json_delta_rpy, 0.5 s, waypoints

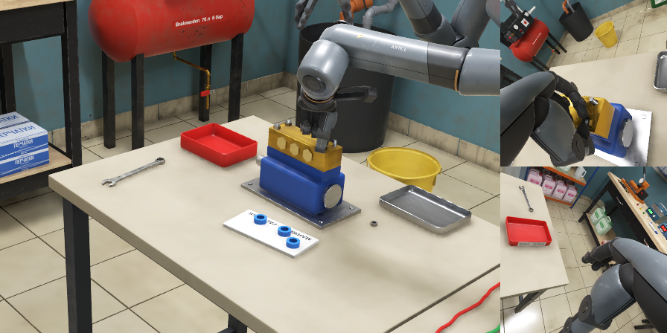R 481 -175 262, 0 0 -100, 100 0 0, 96, tips 17 -13 122, 29 106 123, 6 107 125, -18 107 121. L 504 275 142, 0 0 -100, 2 100 0, 1, tips 17 -32 107, 25 -56 108, 6 -44 74, -13 -40 66. Base. Camera 633 1745 787, 0 -90 -43, -100 -3 5

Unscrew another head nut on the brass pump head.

{"right": {"position": {"x": -1.3, "y": 0.9, "z": 0.8}, "rotation": {"roll": 0.0, "pitch": -0.1, "yaw": 0.0}}, "left": {"position": {"x": -1.8, "y": 4.1, "z": -0.7}, "rotation": {"roll": 0.1, "pitch": 0.2, "yaw": 52.9}, "grip": 0.00, "thumb": {"thumb_x": 0.9, "thumb_y": -6.8, "thumb_z": -2.0}, "index": {"index_x": 0.0, "index_y": 6.5, "index_z": -2.8}, "middle": {"middle_x": 0.0, "middle_y": 0.0, "middle_z": -4.7}, "ring": {"ring_x": -0.1, "ring_y": -0.4, "ring_z": -4.3}}}
